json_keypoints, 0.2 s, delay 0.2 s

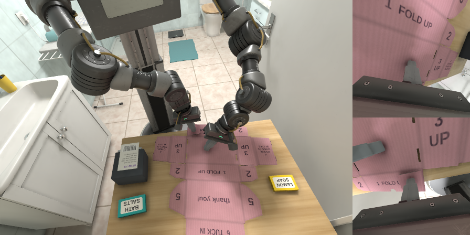R 416 77 23, 11 22 -97, -42 -88 -25, 0. L 527 90 16, -8 -46 -88, -38 -80 46, 0. Base. Camera 835 -94 645, -63 15 -76, 36 92 -12
{"right": {"points": [403.2, 50.5, 139.4, 420.6, 85.9, 25.6, 412.3, 68.4, 20.6]}, "left": {"points": [536.0, 145.6, 121.7, 522.8, 81.9, 20.4, 530.4, 98.0, 11.3]}, "base": [0.0, 0.0, 0.000]}

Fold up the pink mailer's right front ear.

{"right": {"points": [392.8, 2.9, 180.9, 403.9, 25.3, 63.1, 395.2, 7.1, 60.6]}, "left": {"points": [533.9, 143.8, 112.6, 520.3, 80.3, 11.2, 528.0, 96.7, 1.9]}}
